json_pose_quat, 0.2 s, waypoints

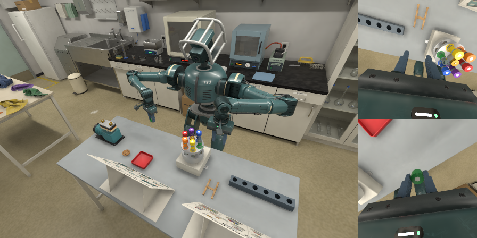R 304 -273 189, 0 -1 -100, -36 -93 1, 29. L 413 246 311, 0 0 -100, 2 -100 0, 41. Base. Camera 1011 416 943, -65 -43 -63, -49 87 -8
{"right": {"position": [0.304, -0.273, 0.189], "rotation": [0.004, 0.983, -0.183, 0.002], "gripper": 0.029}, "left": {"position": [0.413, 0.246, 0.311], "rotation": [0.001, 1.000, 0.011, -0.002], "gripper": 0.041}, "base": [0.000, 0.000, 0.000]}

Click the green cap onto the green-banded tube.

{"right": {"position": [0.314, -0.222, 0.206], "rotation": [0.004, 0.990, -0.144, 0.002], "gripper": 0.001}, "left": {"position": [0.418, 0.281, 0.314], "rotation": [-0.005, 0.999, 0.037, 0.000]}}
